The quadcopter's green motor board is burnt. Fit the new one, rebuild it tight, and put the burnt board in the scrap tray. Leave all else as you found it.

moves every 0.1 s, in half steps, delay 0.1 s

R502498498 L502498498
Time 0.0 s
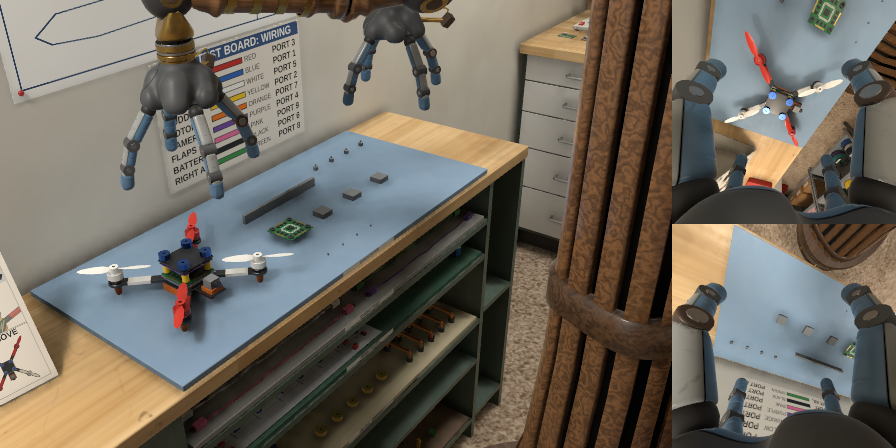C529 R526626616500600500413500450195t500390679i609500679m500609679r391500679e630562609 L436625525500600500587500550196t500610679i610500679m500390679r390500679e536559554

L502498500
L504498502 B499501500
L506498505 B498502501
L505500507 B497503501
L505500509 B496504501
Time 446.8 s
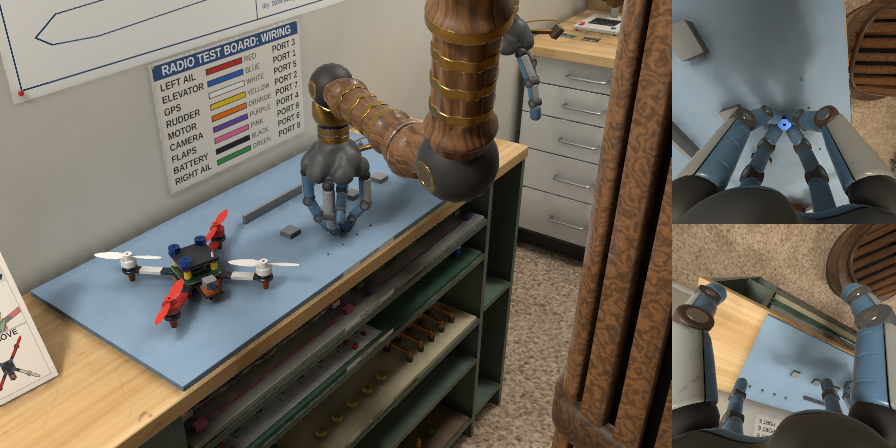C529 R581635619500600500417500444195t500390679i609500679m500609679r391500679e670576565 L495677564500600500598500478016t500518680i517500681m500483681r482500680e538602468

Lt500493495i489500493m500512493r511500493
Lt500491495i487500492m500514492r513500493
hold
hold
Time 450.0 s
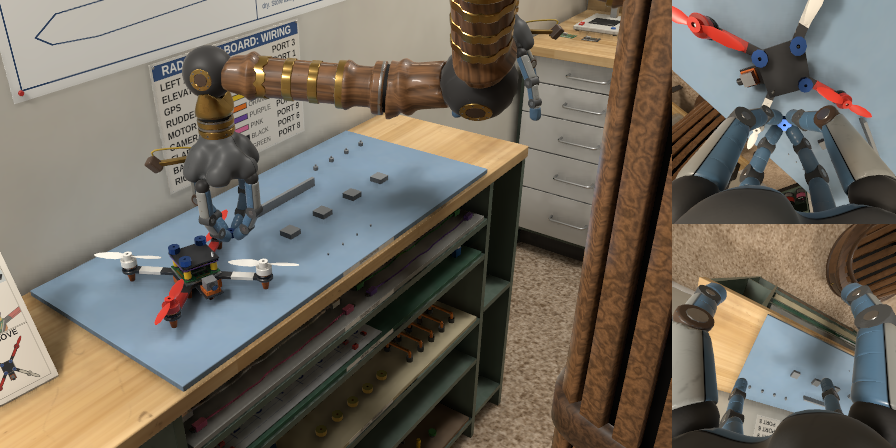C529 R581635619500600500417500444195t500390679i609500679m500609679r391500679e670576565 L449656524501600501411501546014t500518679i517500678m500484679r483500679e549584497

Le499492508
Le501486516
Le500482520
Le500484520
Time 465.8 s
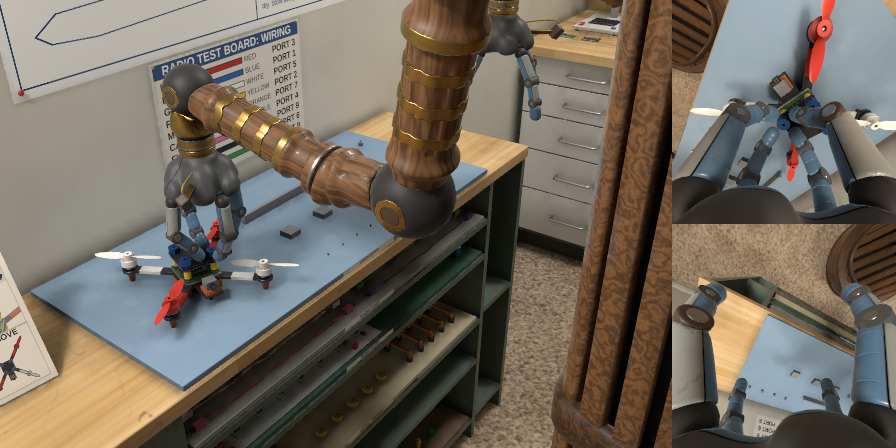C529 R581635619500600500417500444195t500390679i609500679m500609679r391500679e670576565 L441661517500600501439501421028t500524679i524500679m500477679r477500679e523606455

L498500496500402500500e510496521
L500498496500402500500
L502498498498400498500
L500498498500398498500
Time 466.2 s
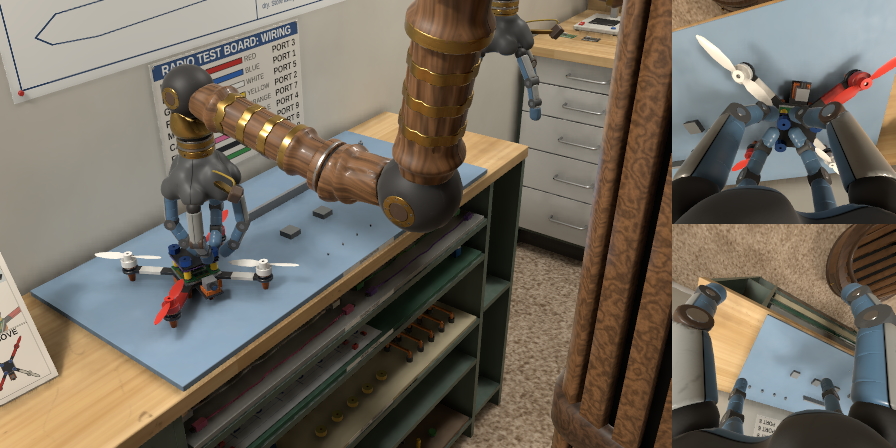C529 R581635619500600500417500444195t500390679i609500679m500609679r391500679e670576565 L441661517500600501500501400028t500524679i524500679m500477679r477500679e525606457

L500500498500398500500e517490532
L498500496498396500500
L502498498500396500500
L500500496500394500500e526484547
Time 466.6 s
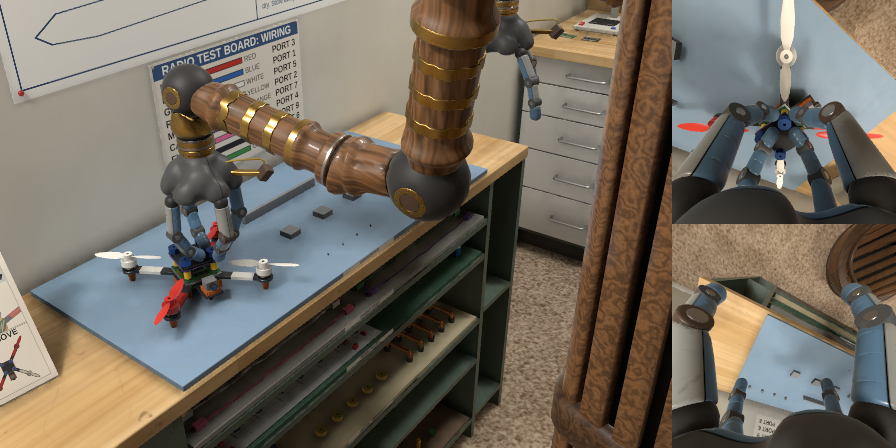C529 R581635619500600500417500444195t500390679i609500679m500609679r391500679e670576565 L441661518500600500571500429028t500524679i524500679m500477679r477500679e528605462

L500500496500392500500
L500498498500392500500
L500498498498392500500e528468571
L500498498498392498500
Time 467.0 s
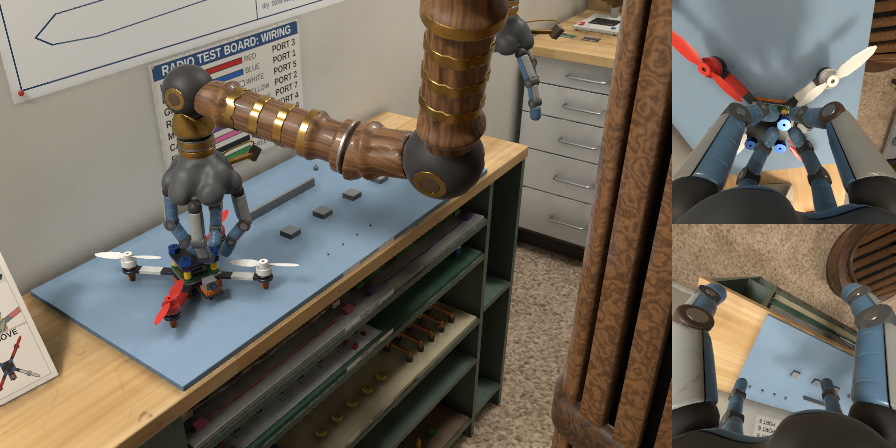C529 R581635619500600500417500444195t500390679i609500679m500609679r391500679e670576565 L441661517500600501599500513028t500524679i524500679m500477679r477500679e536599476

L500498498500392500500
L498498498498392502500
L500498498498392500500
L500498498498392500500
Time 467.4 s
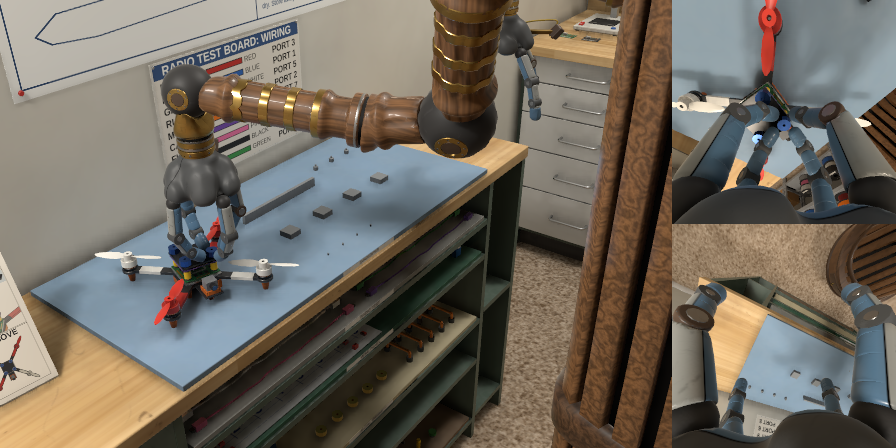C529 R581635619500600500417500444195t500390679i609500679m500609679r391500679e670576565 L441661517500600501565499576028t500524679i524500679m500477679r477500679e541592487

L498498498498392500500
L498498498498394500500
L498498498498394502500
L498498498498392502500
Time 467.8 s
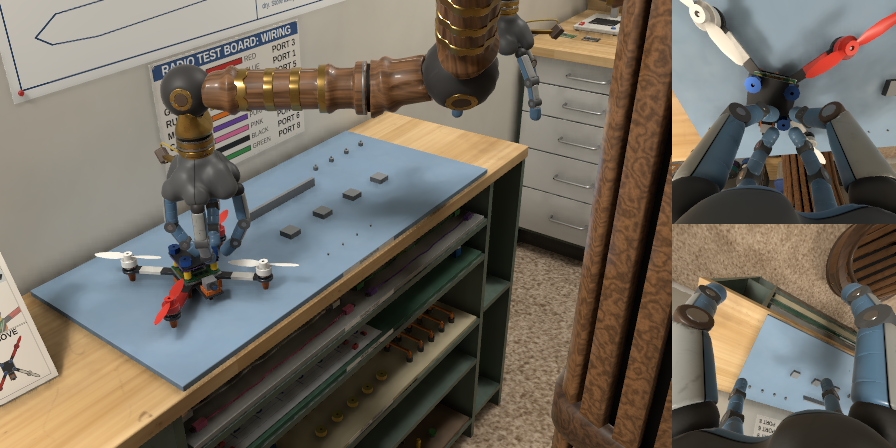C529 R581635619500600500417500444195t500390679i609500679m500609679r391500679e670576565 L441661517501600501479500598028t500524679i524500679m500477679r477500679e543577506

L498496498498392500500
L498496498498392500500
L496498498498392502500
L496498498498392502500t500499500i499500500
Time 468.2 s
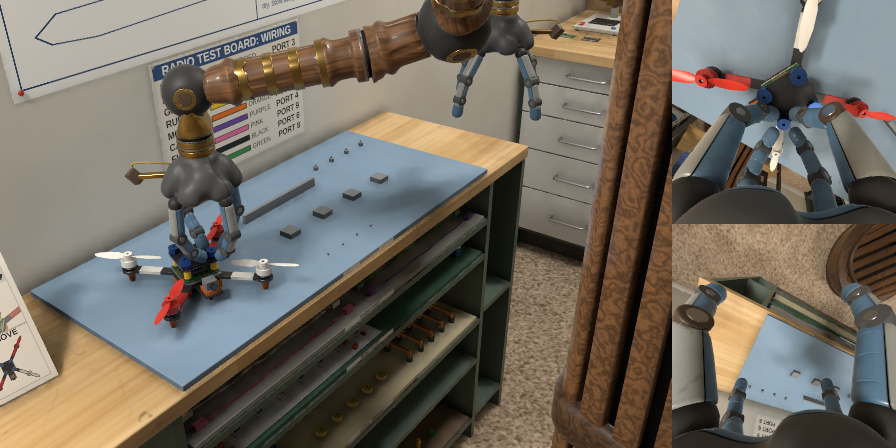C529 R581635619500600500417500444195t500390679i609500679m500609679r391500679e670576565 L441661518501600501414501551028t500524679i524500679m500477679r477500679e541563518

L498496498500418500500t500495500i495500500m500505500r505500500
L498496498500460500500t500495500
L496498496498488502500t500494500i495500500
Lt500494500i494500500m500505500r505500500
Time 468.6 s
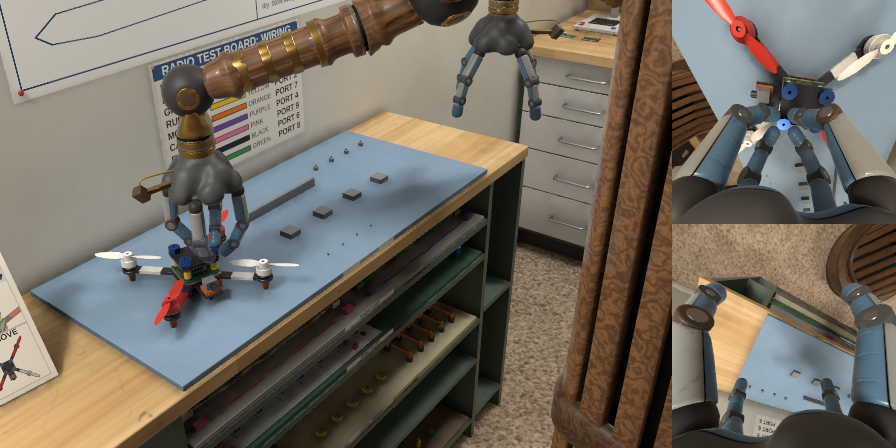C529 R581635619500600500417500444195t500390679i609500679m500609679r391500679e670576565 L441661517501600501400501504021t500520679i521500679m500479679r479500679e539557523

Lt500500499i499500500m499500500r505500500
Lt500497499i497500499m500502499r502500499
Lt500494497i493500496m500507496r506500496
Lt500491496i488500493m500511494r509500494
Lt500493496i490500494m500510495r508500495
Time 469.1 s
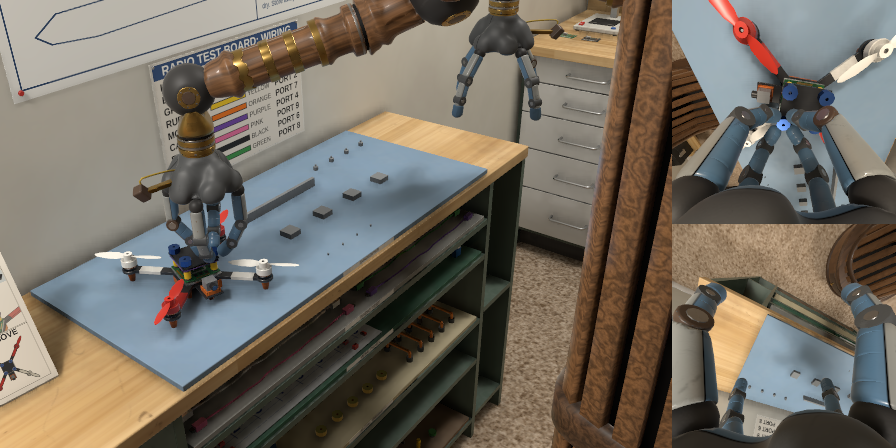C529 R581635619500600500417500444195t500390679i609500679m500609679r391500679e670576565 L441661517500600500400500504017t500517679i519500680m500481679r482500679e539557523

L500500498500528500500
L502500498500574500500
L502500498502602500500i490501495
L500500496502608498500t500493496i489501494m501511494r509499495
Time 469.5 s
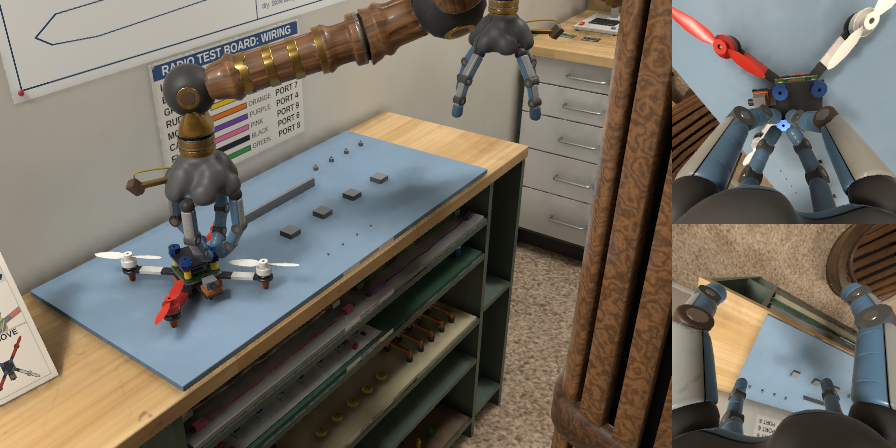C529 R581635619500600500417500444195t500390679i609500679m500609679r391500679e670576565 L441661518500600500412500548016t500517679i518500679m500481679r482501678e542564518

L500500496500608498500t500492496i488501494m501512494r510499495
L500500496502608500500t500491496i487500494r511499495
L500500496502608500500
L500500496502608500500
